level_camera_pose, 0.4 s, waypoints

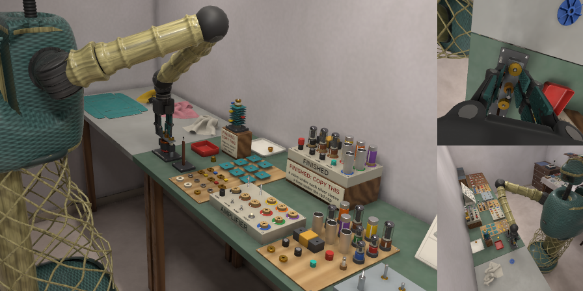R -221 710 1877, -1 100 0, 84 1 54, 30. Base. Camera 819, 1 38 92, 100 -2 0
R445678719499600500584501554030 B500500500

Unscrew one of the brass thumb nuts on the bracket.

R439678728499600500584501554029
